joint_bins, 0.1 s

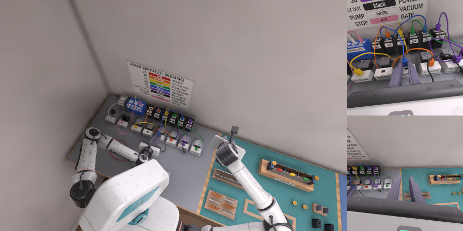R joints 136 55 -97 113 -90 93 65, 493 -272 436, 62 -11 -78, -17 -98 0, 27. L joints 74 34 -114 117 -1 -81 -70, 542 125 72, 88 0 -48, 1 -100 0, 17. Torso joints 393. Base. Camera 54 -135 1274, 48 16 -86, 35 -93 3

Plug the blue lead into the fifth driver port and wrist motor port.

128 128 128 128 128 128 128 54 127 128 128 127 127 129 129 0 128 128 128 128
